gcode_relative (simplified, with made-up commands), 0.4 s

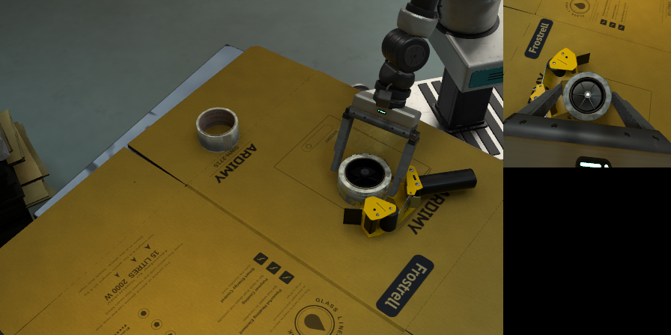R 391 372 57, 33 33 -88, 71 -71 0, 120. Camera 737 1178 1090, -9 -65 -75, -98 20 -5

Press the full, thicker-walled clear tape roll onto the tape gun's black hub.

G91 G1 X-8.3 Y-8.1 Z59.6 A0.0 B0.0 C0.0 S128.0
